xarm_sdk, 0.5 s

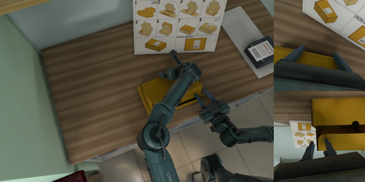R 474 -69 951, 96 1 -28, -6 98 -20, 35. L 638 -13 898, 48 2 -88, 2 -100 -1, 100. Base. Camera 305 291 1793, 31 -12 -94, -35 -94 0
right.set_servo_cartesian([473.6, -69.0, 951.1, -144.7, 69.9, -142.6])
right.set_gripper_position(270)
left.set_servo_cartesian([638.2, -12.5, 897.9, -179.5, -28.6, 1.1])
left.set_gripper_position(775)
base.move(0.0, 0.0, 0.0)

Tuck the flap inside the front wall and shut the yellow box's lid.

right.set_servo_cartesian([476.9, -68.4, 941.2, -138.7, 70.2, -141.4])
left.set_servo_cartesian([637.7, -13.2, 898.1, -179.0, -32.5, 0.6])
base.move(0.1, -0.1, 0.0)
